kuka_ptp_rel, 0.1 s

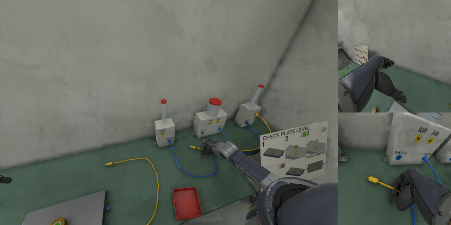R joints 90 52 -104 92 30 -43 63, 493 -378 1, 20 28 -94, 82 -58 0, 0, tips 18 36 106, 19 52 108, 6 45 63, -10 43 56, -22 42 51. L joints 84 55 -48 124 39 -93 57, 441 420 313, 47 -12 -87, -62 -75 -23, 96, tips 15 12 123, 21 -106 124, 4 -106 125, -13 -107 122, -28 -104 102. Torso joints 589. Base. Camera 115 -26 665, 76 -24 -61, -30 -95 0

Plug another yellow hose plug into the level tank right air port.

R: GRIP(1.9)
R: SET_thumb({thumb_x -0.1, thumb_y -9.1, thumb_z 2.9})
R: SET_index({index_x -1.5, index_y 12.0, index_z 2.9})
R: SET_middle({middle_x 0.0, middle_y 0.0, middle_z 3.0})
R: SET_ring({ring_x 0.0, ring_y -1.0, ring_z 4.0})
R: SET_little({little_x 0.0, little_y 0.0, little_z 1.0})
